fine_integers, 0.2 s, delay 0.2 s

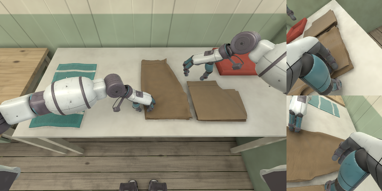R 600 -277 166, 0 1 -100, 43 90 1, 60, tips 21 17 153, 30 98 155, 6 98 154. L 465 -6 28, 0 -7 -100, -11 99 -7, 28, tips 22 -33 153, 30 -82 154, 6 -82 154. Base. Head 0 58. Camera 130 0 707, 53 0 -85, 0 -100 0
59975,-27707,16552,-6851,-30647,-93,6038,2144,1740,15313,2991,9788,15461,586,9849,15445,46520,-575,2832,-1688,31344,-1059,2831,2172,-3345,15319,2990,-8232,15439,578,-8199,15413,0,0,0,-12,10113

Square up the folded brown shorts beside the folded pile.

59975,-27705,16564,-6852,-30648,-94,6049,2138,1731,15311,2994,9804,15461,584,9833,15444,46510,1089,2829,-1583,31406,-419,2856,2161,-3289,15324,2993,-8273,15441,576,-8204,15409,-18,0,0,-12,10092
